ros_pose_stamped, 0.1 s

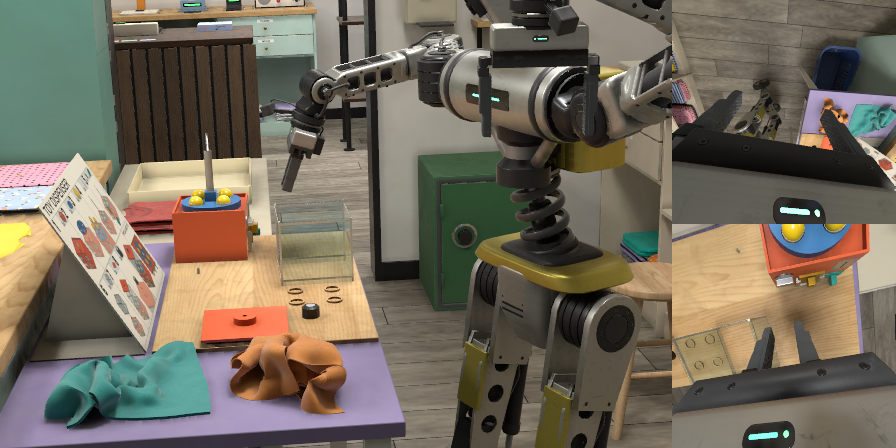R 231 -529 169, 30 -15 -94, -40 -91 2, 29. L 339 420 444, 0 0 -100, 84 -54 0, 110. Base. Camera 1163 1461 697, -45 -85 -27, -88 47 -4
right_pose: {position: {x: 0.2308, y: -0.5291, z: 0.1685}, orientation: {x: 0.964, y: -0.202, z: 0.166, w: 0.044}}
right_gripper: {position: 0.0290}
left_pose: {position: {x: 0.3394, y: 0.4204, z: 0.4439}, orientation: {x: 0.876, y: 0.482, z: 0.000, w: 0.001}}
left_gripper: {position: 0.1100}
base: {forward: 0.0000, left: 0.0000, turn_left: 0.000}

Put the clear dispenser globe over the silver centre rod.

right_pose: {position: {x: 0.2188, y: -0.4854, z: 0.1732}, orientation: {x: 0.979, y: -0.196, z: 0.044, w: 0.012}}
right_gripper: {position: 0.0299}
left_pose: {position: {x: 0.3395, y: 0.4203, z: 0.4440}, orientation: {x: 0.876, y: 0.482, z: -0.001, w: 0.001}}
base: {forward: -0.0002, left: 0.0000, turn_left: 0.000}
